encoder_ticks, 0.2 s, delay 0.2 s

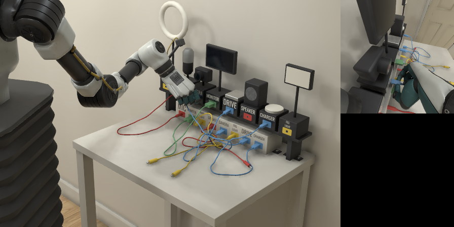R joints 33 9 61 -31 -91 130, 544 -439 90, 43 -18 -88, -58 -81 -12, 0, tips 16 37 105, 18 58 108, 7 45 63, -11 43 55, -23 42 51. Torso joints 422. Base. Camera -1128 -805 809, 88 23 -41, 26 -97 1
2425,2154,2745,1696,1016,3527,0,16,37,105,18,58,108,7,45,63,-11,43,55,-23,42,51,422,0,0,2048

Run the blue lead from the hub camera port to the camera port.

2443,2155,2725,1694,1028,3526,0,21,61,89,24,34,90,7,45,62,-10,43,55,-22,42,51,422,0,0,2048
